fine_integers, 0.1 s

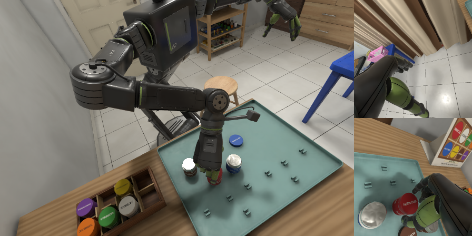R 492 -370 73, -1 1 -100, 40 -92 -1, 37, tips 15 10 124, 15 82 125, 6 43 73, -10 41 62, -21 39 56. L 437 280 209, 0 0 -100, -100 0 0, 96, tips 15 12 123, 21 -106 124, 4 -106 125, -13 -107 122, -28 -104 102. Base. Camera 607 -566 570, -52 45 -73, 77 62 -17
49198,-36961,7295,-30669,-6371,65,3738,1496,1024,12436,1474,8229,12513,639,4297,7250,-957,4058,6212,-2129,3887,5600,43729,28020,20858,22203,-22198,-24,9600,1509,1199,12309,2108,-10565,12424,400,-10619,12530,-1252,-10690,12154,-2812,-10437,10222,0,0,0

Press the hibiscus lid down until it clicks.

48910,-36224,8309,-30679,-6373,67,3764,1499,1006,12435,1483,8170,12509,639,4321,7376,-955,4044,6382,-2040,3854,5832,43720,28029,20860,22195,-22192,-9,9600,1509,1199,12309,2108,-10565,12424,400,-10619,12530,-1252,-10690,12154,-2812,-10437,10222,1,5,0
